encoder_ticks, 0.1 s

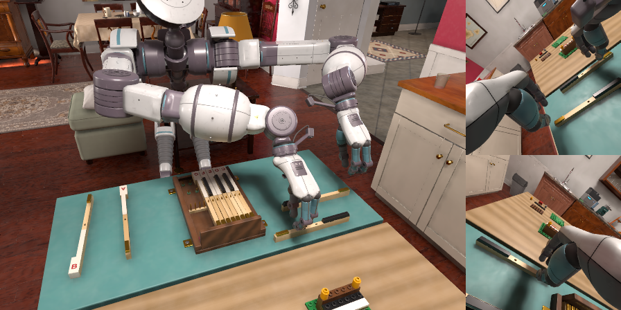R joints 131 -1 -99 74 59 -70 74, 851 277 70, 6 -3 -100, 99 16 5, 20, tips 21 38 153, 29 78 155, 6 78 154. L joints 149 82 -111 115 62 -64 45, 714 487 118, 5 10 -99, -99 -12 -6, 20, tips 21 -38 153, 30 -79 155, 6 -78 154. Torso joints 288. Base. Camera 1414 -12 651, -83 16 -54, 18 98 1
3543,2040,923,2895,2715,1250,2887,20,21,38,153,29,78,155,6,78,154,3748,2981,786,3360,2755,1323,2564,20,21,-38,153,30,-79,155,6,-78,154,288,0,0,2048

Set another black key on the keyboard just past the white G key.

3539,2040,921,2896,2710,1253,2889,20,21,37,153,29,78,155,6,78,154,3744,2980,788,3354,2753,1312,2572,20,21,-38,153,30,-79,155,6,-79,155,288,0,0,2048
